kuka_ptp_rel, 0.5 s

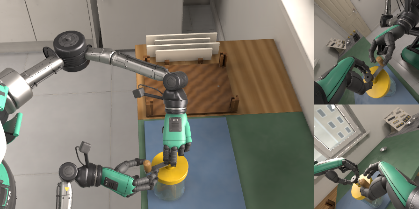R joints 42 4 -71 113 -41 -93 145, 484 119 177, 77 57 -29, 59 -81 -2, 34, tips 15 23 124, 24 71 125, 6 72 125, -10 40 66, -21 39 60. L joints 106 48 -93 81 129 -73 -67, 549 149 186, 1 -5 -100, 8 100 -5, 21, tips 15 -27 124, 24 -64 125, 6 -63 126, -10 -43 56, -22 -42 51. Torso joints 194. Base. Camera 469 -512 1146, 4 67 -74, 100 -7 -1

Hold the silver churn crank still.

R: PTP_REL {A1 -0.02, A2 -0.09, A3 -0.09, A4 -0.11, A5 -0.08, A6 -0.03, A7 0.04}
R: GRIP(33.1)
L: PTP_REL {A1 -0.42, A2 -20.78, A3 -1.41, A4 -27.21, A5 -0.40, A6 -32.50, A7 -43.03}
L: GRIP(6.8)
